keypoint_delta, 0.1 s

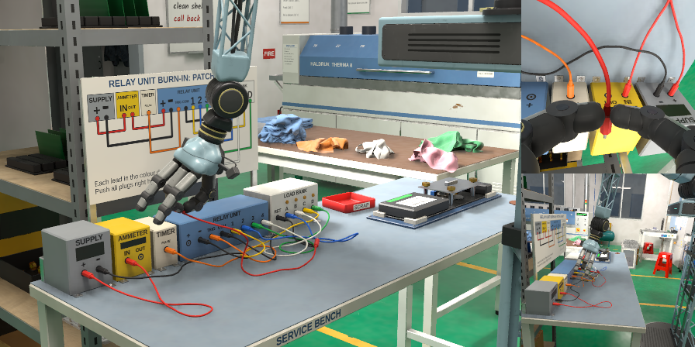R -183 402 1500, -39 92 3, -59 -22 -77, 4, tips 0 -15 158, 30 95 176, 0 12 161, -30 95 176. Base. Camera 571, 0 21 98, 100 1 0

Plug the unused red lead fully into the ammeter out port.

R457560491505502499508504508t500512492i500499501m500481488r500499501 B500500500
